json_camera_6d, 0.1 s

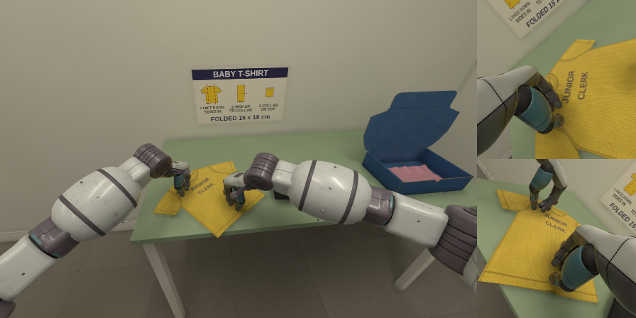R -12 168 772, 0 82 57, -56 -48 68, 13, tips 22 42 153, 30 77 155, 6 75 154. L -223 124 836, 0 82 57, -10 57 -82, 13, tips 22 -41 153, 30 -74 155, 6 -74 154. Base. Head -5 35. Camera 1381, 0 -82 -57
{"right": {"position": [-0.012, 0.168, 0.772], "rotation": [-0.829, 0.320, -0.458, -0.559, -0.477, 0.679], "gripper": 0.013, "thumb": [0.022, 0.042, 0.153], "index": [0.030, 0.077, 0.155], "middle": [0.006, 0.075, 0.154]}, "left": {"position": [-0.223, 0.124, 0.836], "rotation": [0.995, 0.056, -0.080, -0.098, 0.566, -0.819], "gripper": 0.013, "thumb": [0.022, -0.041, 0.153], "index": [0.030, -0.074, 0.155], "middle": [0.006, -0.074, 0.154]}, "base": [0.000, 0.000, 0.000], "head": [-0.088, 0.609]}

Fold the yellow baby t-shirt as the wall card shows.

{"right": {"position": [-0.010, 0.170, 0.772], "rotation": [-0.788, 0.352, -0.506, -0.616, -0.450, 0.646], "gripper": 0.014, "thumb": [0.022, 0.042, 0.153], "index": [0.030, 0.077, 0.155], "middle": [0.006, 0.075, 0.154]}, "left": {"position": [-0.226, 0.135, 0.823], "rotation": [1.000, 0.015, -0.024, -0.028, 0.568, -0.823], "gripper": 0.014, "thumb": [0.022, -0.040, 0.153], "index": [0.030, -0.074, 0.155], "middle": [0.006, -0.075, 0.153]}, "base": [0.000, 0.000, -0.001], "head": [-0.088, 0.609]}
